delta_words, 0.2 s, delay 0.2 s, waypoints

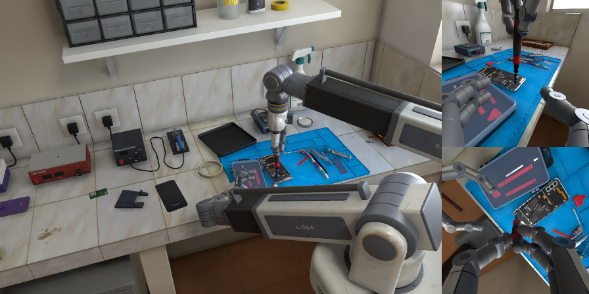R 129 750 1006, 1 100 0, 30 0 95, 6, tips 0 -13 145, 12 12 146, -12 9 146. L 76 831 950, 65 22 73, 75 0 -66, 69, tips 0 44 145, 12 -42 147, -12 -43 147. Camera 896, -4 59 81, 100 7 0

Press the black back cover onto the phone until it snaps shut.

R away 5 ccw 55 close 6t500508497i500493498m500495498 L right 0 tipaway 0 open 1t500500500i500500500m500500500
